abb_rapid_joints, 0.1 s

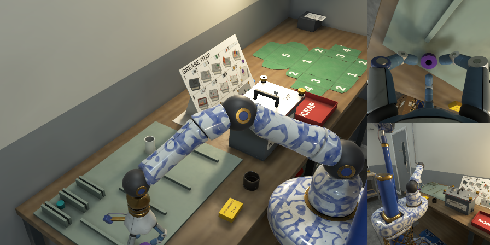R joints -31 58 30 70 -29 58 144, 453 430 36, 0 1 -100, 17 -98 -1, 46, tips 0 -31 132, 27 15 132, -27 16 133. Torso joints 578. Base. Camera -135 978 1057, 50 -64 -59, -79 -61 -1
MoveAbsJ [-31.1,58.2,29.8,70.5,-29.4,58.4,144.3], vmax, fine, tool0;
g_MoveTo 45.7;
Set_thumb [0.0,-31.1,132.3];
Set_index [26.7,14.9,132.4];
Set_middle [-26.6,15.8,132.8];
Set_torso [577.9];
Set_base [0.0,0.0,0.0];

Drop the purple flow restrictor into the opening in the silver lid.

MoveAbsJ [-31.0,58.3,29.6,71.2,-29.5,57.6,144.2], vmax, fine, tool0;
g_MoveTo 45.6;
Set_thumb [0.0,-30.8,132.7];
Set_index [26.9,15.1,132.6];
Set_middle [-26.4,15.5,133.1];
